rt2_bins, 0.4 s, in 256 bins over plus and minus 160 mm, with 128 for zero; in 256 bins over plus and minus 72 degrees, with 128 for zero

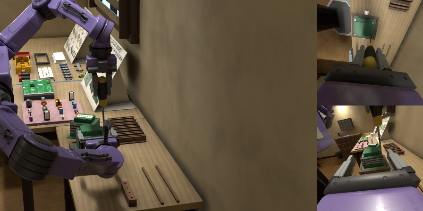R 380 -99 922, 2 100 0, 100 -2 0, 94. L 418 -21 1040, 0 0 -100, 100 -6 0, 34. Base. Camera 120 -1618 1591, 28 90 -35, 96 -29 2

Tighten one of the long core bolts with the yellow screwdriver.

0 128 128 128 128 128 128 0 131 125 128 128 128 219 255 128 128 128
